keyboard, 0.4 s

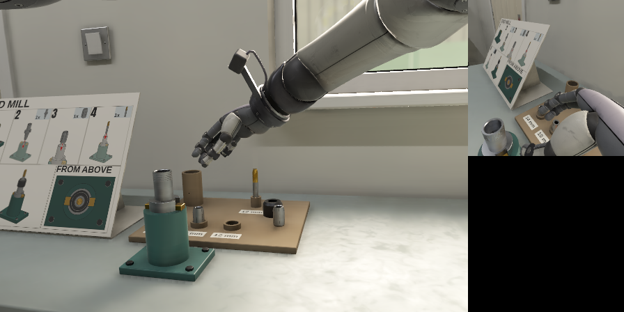R -51 100 591, -68 71 -17, -24 0 97, 44, tips 12 11 105, 20 67 105, 5 68 105, -8 34 55. Base. Camera 1051, -1 17 99, 100 4 0

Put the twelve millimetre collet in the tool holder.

> d26 f6 w10 e15 l3 x1
